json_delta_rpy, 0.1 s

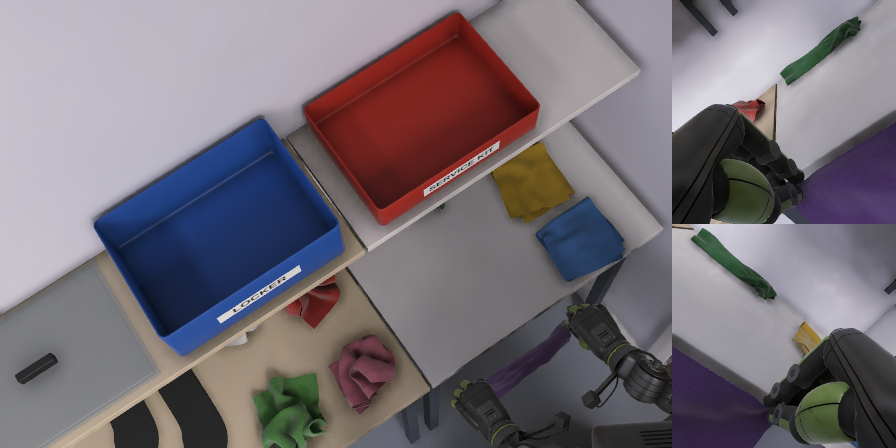R 350 -209 39, 44 -2 -90, 90 -2 44, 0, tips 13 41 125, 23 50 126, 3 51 126, -12 47 122, -28 48 109. L 352 32 41, 44 0 -90, -90 1 -44, 0, tips 15 -38 125, 23 -49 125, 4 -48 125, -13 -47 122, -28 -49 109. Base. Camera 79 321 1932, 36 -13 -92, -55 -83 -10

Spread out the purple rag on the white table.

{"right": {"position": {"x": 2.3, "y": 0.0, "z": -1.0}}, "left": {"position": {"x": 2.3, "y": 0.0, "z": -1.0}, "rotation": {"roll": 0.0, "pitch": 0.3, "yaw": 0.0}}, "base": {"forward": 11.1, "left": 0.0, "turn_left": 0.0}}
